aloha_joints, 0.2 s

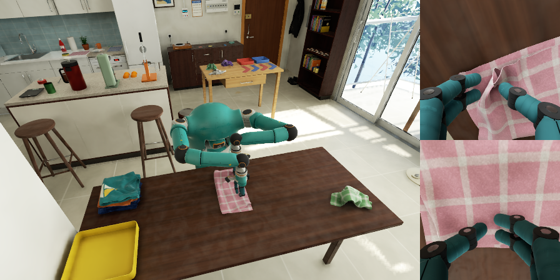R joints 126 33 -80 80 97 -88 -106, 535 39 29, 0 -1 -100, -100 0 0, 8, tips 0 -12 144, 12 13 146, -12 13 146. L joints 122 56 -75 130 -81 88 76, 367 66 38, 0 1 -100, 91 -42 -1, 22, tips 0 20 145, 12 -19 146, -12 -19 147. Torso joints 313. Base. Camera 1296 -240 959, -81 14 -58, 20 98 -5
[2.134, 0.977, -1.307, 2.262, -1.420, 1.531, 1.333, 0.17, 0.000, 0.020, 0.145, 0.012, -0.019, 0.146, -0.012, -0.019, 0.147, 2.199, 0.581, -1.402, 1.391, 1.690, -1.541, -1.857, 0.07, 0.000, -0.012, 0.144, 0.012, 0.013, 0.146, -0.012, 0.013, 0.146, 0.313, 0.000, 0.000, 0.000]

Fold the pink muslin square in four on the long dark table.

[2.110, 0.971, -1.322, 2.270, -1.455, 1.518, 1.342, 0.17, 0.000, 0.020, 0.145, 0.012, -0.019, 0.146, -0.012, -0.019, 0.146, 2.174, 0.581, -1.410, 1.405, 1.667, -1.517, -1.849, 0.11, 0.000, -0.016, 0.145, 0.012, 0.015, 0.147, -0.012, 0.015, 0.147, 0.313, 0.000, 0.000, 0.000]
